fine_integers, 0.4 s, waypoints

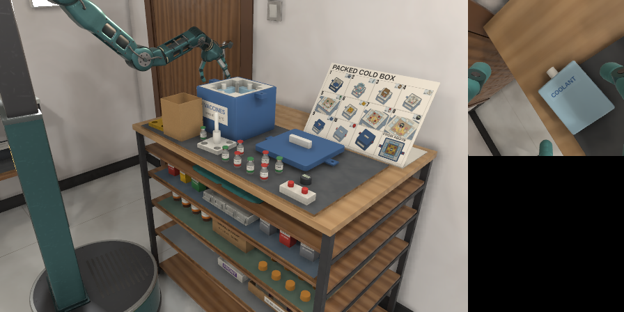R 717 100 1029, 38 10 -92, -77 -52 -37, 134, tips 0 -76 152, 65 38 153, -65 38 152. Base. Camera -172 -1360 1438, 50 75 -44, 83 -56 0
71714,10020,102941,-24836,13664,-4271,13436,0,-7611,15231,6508,3757,15265,-6511,3759,15237,0,0,0

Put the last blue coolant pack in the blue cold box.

75970,11196,101530,-21978,16591,-3837,14780,0,-8411,15231,7291,4259,15281,-7290,4258,15253,0,0,3
